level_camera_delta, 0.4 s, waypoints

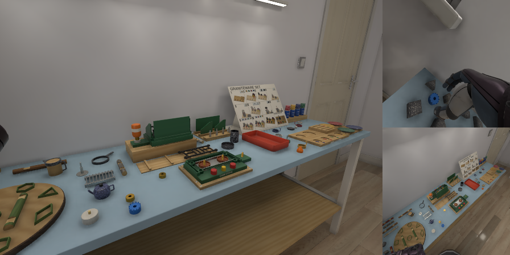R -665 273 165, 0 100 0, -87 0 -50, 42, tips 13 12 104, 20 66 105, 5 67 105, -8 34 56, -18 32 50. Base. Camera 355, 0 29 96, 100 1 0

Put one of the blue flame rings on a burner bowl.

R492520498500502500501t500500500i500501500l500501500
